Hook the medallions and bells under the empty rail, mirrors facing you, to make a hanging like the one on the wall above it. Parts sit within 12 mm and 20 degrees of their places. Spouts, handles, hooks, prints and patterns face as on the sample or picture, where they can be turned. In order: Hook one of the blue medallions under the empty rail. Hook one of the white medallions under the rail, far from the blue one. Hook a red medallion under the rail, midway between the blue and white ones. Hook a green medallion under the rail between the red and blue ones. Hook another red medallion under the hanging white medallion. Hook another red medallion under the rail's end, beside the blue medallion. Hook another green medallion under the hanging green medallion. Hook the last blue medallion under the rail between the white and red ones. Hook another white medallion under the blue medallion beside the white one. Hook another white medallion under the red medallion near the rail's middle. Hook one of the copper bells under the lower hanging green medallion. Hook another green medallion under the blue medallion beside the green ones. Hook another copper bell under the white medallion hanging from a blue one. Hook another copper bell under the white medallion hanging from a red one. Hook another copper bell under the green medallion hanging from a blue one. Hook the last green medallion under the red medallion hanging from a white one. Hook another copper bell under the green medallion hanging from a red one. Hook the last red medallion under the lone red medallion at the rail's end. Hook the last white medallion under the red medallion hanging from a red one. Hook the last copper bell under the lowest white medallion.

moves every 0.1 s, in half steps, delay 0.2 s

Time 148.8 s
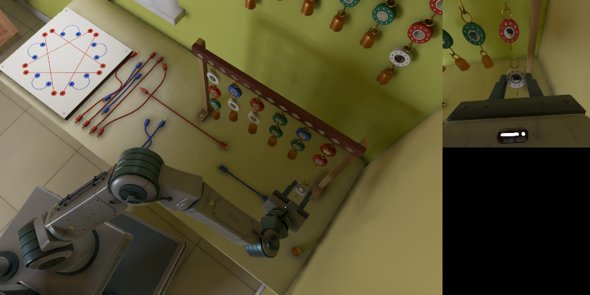C568 R558742314557538573579499439041e456671298

hold
hold
hold
R507500511496500505500
R513500521492500506500
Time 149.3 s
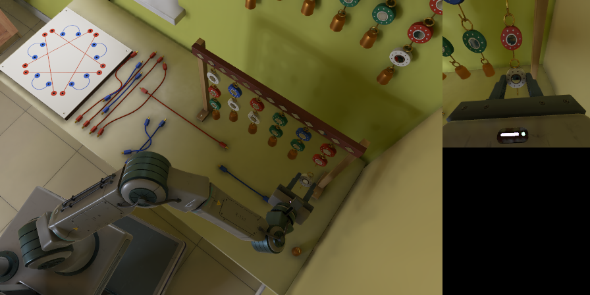C568 R560742317556534575580500440041e458674298

R515502526
R515502523500500500500
R515506520509500492500
R515510520519500487500
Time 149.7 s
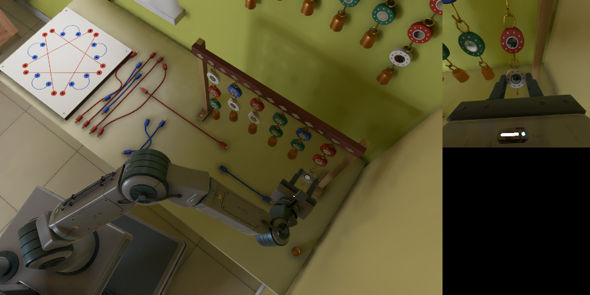C568 R562742320555539574580500440041e458674300

R513514516525500482500
R513514513528500479500
R510514510528500479500
R508510509524500481517
